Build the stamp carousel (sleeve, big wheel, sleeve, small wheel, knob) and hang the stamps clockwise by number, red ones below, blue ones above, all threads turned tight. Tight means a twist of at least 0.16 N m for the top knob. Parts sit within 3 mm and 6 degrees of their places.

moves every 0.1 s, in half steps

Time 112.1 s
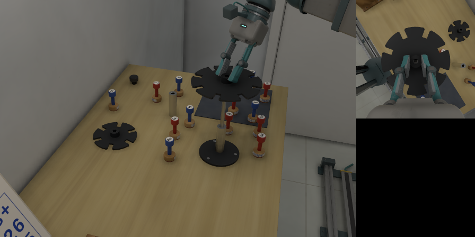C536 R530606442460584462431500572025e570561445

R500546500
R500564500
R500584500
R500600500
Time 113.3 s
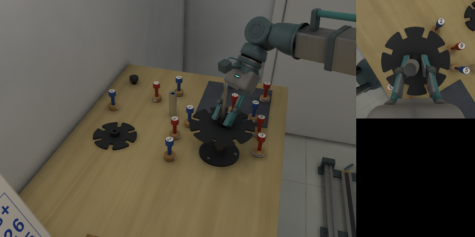C536 R530638442461584462431500572027e570587445

hold
hold
hold
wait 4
R506488509
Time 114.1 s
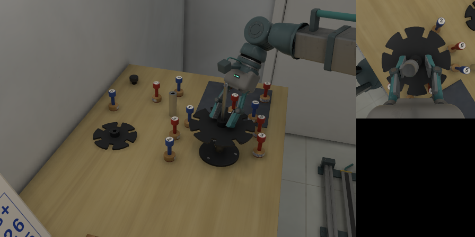C536 R530638442461584462431500572042e569587446

R511476520
R514468550
R509470578
R484480602
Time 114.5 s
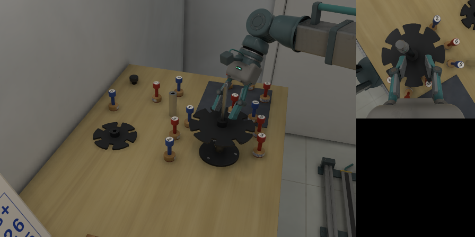C536 R531635446461584462431500572042e570584451

R455490613
R427500613
R408504608
R399506603
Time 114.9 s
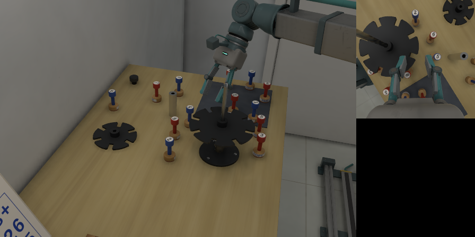C536 R522633465461584462431501572042e561583467

R395508600
R396508598
R402506593
R419504576
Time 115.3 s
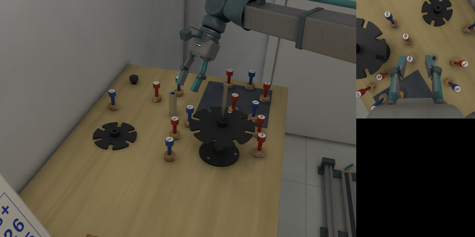C536 R506634480461584462431501572042e545585483

R440504556
R465502532
hold
R493500505
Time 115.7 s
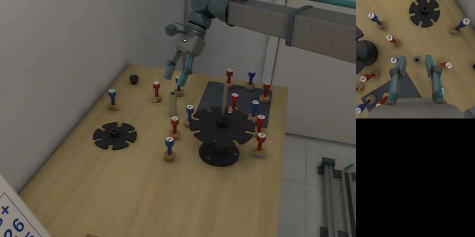C536 R499635487461584462431501572042e537585490

hold
hold
hold
R500526500
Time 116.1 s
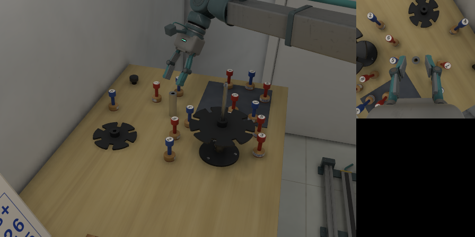C536 R498635487461584462431500572042e537585490

R498554498
R498574498
R498578498
R500560500
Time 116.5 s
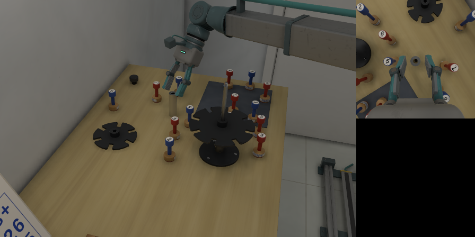C536 R498645487461584462431501572042e537593490

R500540500500500500471
R500522500
R500512500
hold
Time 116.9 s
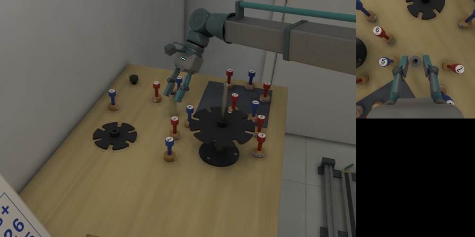C536 R498649487461584462431501572027e537598490

hold
hold
hold
hold
R502486498
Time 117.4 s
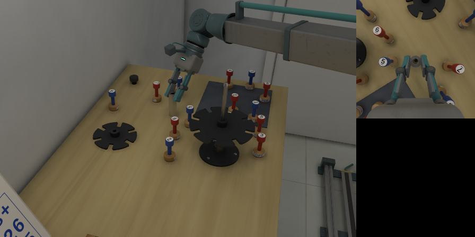C536 R498649487461584462431500572023e537598490

R503466493
R513434478
R524408462
R536392446
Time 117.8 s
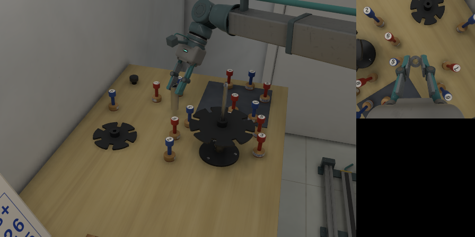C536 R499642484461584462431501572023e538591488

R542384434
R545380430
R545378428
R547380428
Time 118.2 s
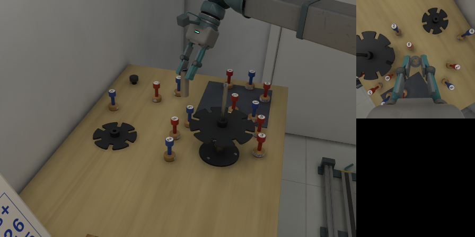C536 R507621473461584462431500572023e545575477

R547380426
R547380428
R547380426
R548384423
